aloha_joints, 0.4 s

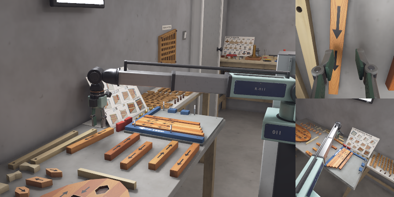R joints 69 93 219 216 0 -94 110, 373 -831 948, 0 1 -100, -2 100 1, 36. Torso joints 634. Base. Camera 1554 -31 1440, -88 -41 -26, -42 91 0
[1.199, 1.629, 0.219, 0.216, -0.002, -1.636, 1.920, 0.37, 0.634, 0.000, 0.000, 0.000]

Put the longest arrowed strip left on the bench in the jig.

[1.178, 1.601, 0.233, 0.230, 0.004, -1.602, 2.084, 0.37, 0.634, 0.000, 0.000, 0.000]
